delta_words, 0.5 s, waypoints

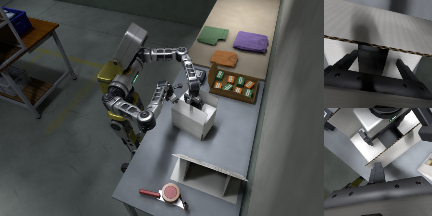R 47 1145 988, 37 91 19, 45 0 -89, 0. L 168 1211 1005, 4 100 4, -77 1 64, 110. Base. Camera 1411, -3 77 63, 100 4 0

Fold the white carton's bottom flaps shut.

R right 25 down 57 away 30 tipaway 4 cw 6 tipright 9 L left 1 near 1 tipaway 0 B500500500
